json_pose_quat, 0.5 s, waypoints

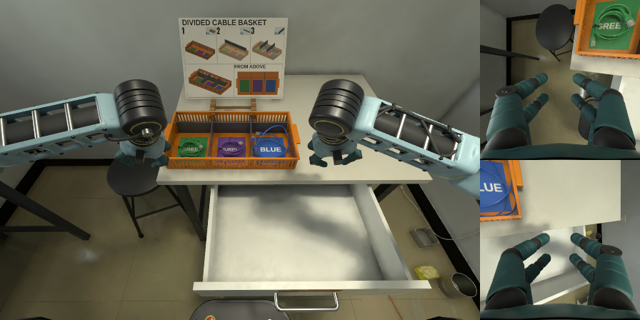R 464 -230 919, 29 -37 -88, -11 -93 36, 29, tips 18 -23 131, 19 23 131, -19 23 131, -19 -23 131. L 460 237 920, 28 38 -88, 11 -93 -36, 36, tips 19 26 131, 19 -26 131, -19 -26 131, -19 26 131. Base. Head 0 52. Camera 134 2 1324, 61 0 -79, 0 -100 0
{"right": {"position": [0.464, -0.230, 0.919], "rotation": [0.188, 0.969, -0.026, 0.156], "gripper": 0.029, "thumb": [0.018, -0.023, 0.131], "index": [0.019, 0.023, 0.131], "middle": [-0.019, 0.023, 0.131], "ring": [-0.019, -0.023, 0.131]}, "left": {"position": [0.460, 0.237, 0.920], "rotation": [0.189, -0.970, -0.028, -0.152], "gripper": 0.036, "thumb": [0.019, 0.026, 0.131], "index": [0.019, -0.026, 0.131], "middle": [-0.019, -0.026, 0.131], "ring": [-0.019, 0.026, 0.131]}, "base": [0.000, 0.000, 0.000], "head": [-0.001, 0.902]}

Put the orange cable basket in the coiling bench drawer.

{"right": {"position": [0.460, -0.232, 0.921], "rotation": [0.187, 0.969, -0.026, 0.157], "gripper": 0.030, "middle": [-0.019, 0.024, 0.131]}, "left": {"position": [0.456, 0.236, 0.922], "rotation": [0.190, -0.969, -0.029, -0.154], "middle": [-0.019, -0.027, 0.131], "ring": [-0.019, 0.027, 0.131]}, "base": [0.013, 0.005, 0.000], "head": [-0.002, 0.903]}
